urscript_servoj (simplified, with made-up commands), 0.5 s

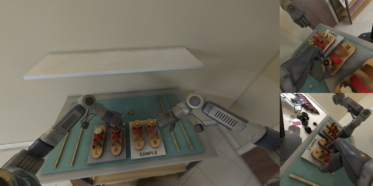R joints 51 71 -90 99 101 -71 -56, 399 -100 139, 0 0 -100, -17 99 0, 43, tips 15 7 125, 15 87 125, 7 43 74, -10 40 66, -22 39 59. L joints 56 51 -78 90 84 -85 -67, 430 160 83, 0 0 -100, 7 100 0, 14, tips 17 -26 106, 17 -68 107, 6 -44 74, -10 -40 66, -21 -39 59. Torso joints 602. Base. Camera 116 4 669, 73 4 -68, 5 -100 0
right: servoj([0.8921, 1.2444, -1.5742, 1.7331, 1.7694, -1.2313, -0.9851])
right: rq_move(141)
right: set_thumb([0.015, 0.007, 0.125])
right: set_index([0.015, 0.087, 0.125])
right: set_middle([0.007, 0.043, 0.074])
right: set_ring([-0.010, 0.040, 0.066])
right: set_little([-0.022, 0.039, 0.059])
left: servoj([0.9837, 0.8861, -1.3541, 1.5632, 1.4726, -1.4803, -1.1753])
left: rq_move(217)
left: set_thumb([0.017, -0.026, 0.106])
left: set_index([0.017, -0.068, 0.107])
left: set_middle([0.006, -0.044, 0.074])
left: set_ring([-0.010, -0.040, 0.066])
left: set_little([-0.021, -0.039, 0.059])
set_torso([0.602])
set_base([0.000, 0.000, 0.0000])

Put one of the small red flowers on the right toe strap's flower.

right: rq_move(142)
right: set_little([-0.021, 0.039, 0.059])
left: servoj([0.9808, 0.8847, -1.3545, 1.5600, 1.4709, -1.4778, -1.1755])
left: rq_move(239)
left: set_thumb([0.017, -0.031, 0.106])
left: set_index([0.017, -0.061, 0.107])
left: set_little([-0.021, -0.039, 0.060])
set_base([0.000, 0.000, 0.0002])
